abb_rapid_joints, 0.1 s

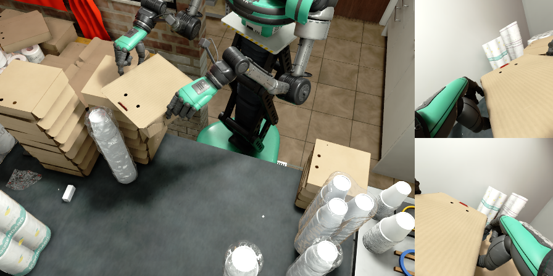R joints 28 3 -16 116 3 -81 23, 550 -81 454, 39 23 -89, 92 -2 39, 33, tips 15 14 125, 15 80 126, 6 44 74, -10 40 66, -21 39 59. L joints 28 16 -10 116 20 -78 21, 557 145 452, 37 -26 -89, -92 3 -39, 33, tips 15 -14 125, 15 -80 126, 6 -44 74, -10 -40 66, -22 -39 60. Torso joints 445. Base. Camera 909 622 1192, -39 -40 -83, -69 72 -2
T_ROB_R: MoveAbsJ [27.8,3.1,-16.0,116.5,3.1,-81.0,23.5], vmax, fine, tool0;
T_ROB_R: g_MoveTo 32.7;
T_ROB_R: Set_thumb [15.0,13.9,124.6];
T_ROB_R: Set_index [14.9,79.7,125.8];
T_ROB_R: Set_middle [6.3,43.7,74.1];
T_ROB_R: Set_ring [-9.9,40.2,65.9];
T_ROB_R: Set_little [-21.4,39.5,59.3];
T_ROB_L: MoveAbsJ [28.0,15.6,-10.0,115.9,20.4,-77.7,21.1], vmax, fine, tool0;
T_ROB_L: g_MoveTo 33.0;
T_ROB_L: Set_thumb [15.1,-13.7,124.5];
T_ROB_L: Set_index [14.9,-79.7,125.7];
T_ROB_L: Set_middle [6.3,-43.7,74.4];
T_ROB_L: Set_ring [-9.7,-40.2,66.1];
T_ROB_L: Set_little [-21.5,-38.9,59.8];
Set_torso [444.6];
Set_base [0.0,0.0,0.0];

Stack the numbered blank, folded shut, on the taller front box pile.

T_ROB_R: MoveAbsJ [27.9,2.9,-16.2,116.4,2.9,-81.0,23.8], vmax, fine, tool0;
T_ROB_R: Set_thumb [20.0,13.9,123.6];
T_ROB_R: Set_index [15.4,79.7,124.7];
T_ROB_R: Set_middle [6.3,43.4,74.6];
T_ROB_R: Set_ring [-9.9,40.2,65.7];
T_ROB_R: Set_little [-21.1,39.5,59.3];
T_ROB_L: MoveAbsJ [27.9,15.4,-10.1,116.0,20.2,-77.6,21.5], vmax, fine, tool0;
T_ROB_L: g_MoveTo 31.4;
T_ROB_L: Set_thumb [22.1,-14.9,124.7];
T_ROB_L: Set_index [15.0,-79.7,125.7];
T_ROB_L: Set_middle [6.3,-43.7,74.0];
T_ROB_L: Set_ring [-9.8,-39.6,66.2];
T_ROB_L: Set_little [-21.0,-38.9,60.0];
Set_base [-4.3,-2.2,-1.4];
